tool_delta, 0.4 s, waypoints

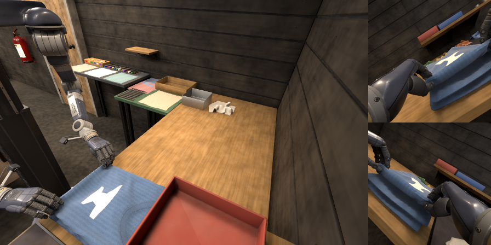R -424 595 329, 62 78 6, 79 -61 -10, 0, tips 23 45 122, 21 62 127, 4 56 125, -13 51 122, -27 53 109. L -327 595 519, 42 78 -46, -64 62 46, 2, tips 15 -42 122, 21 -59 126, 4 -59 126, -13 -52 121, -27 -53 109. Base. Camera 1469, 3 55 83, 100 -5 0

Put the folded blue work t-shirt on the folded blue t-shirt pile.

R501501501499500500500t496520490i499480492m501493497r500501500l500500500 L498500500500500500498t504478489i499517493m500510495r500500500l500500500
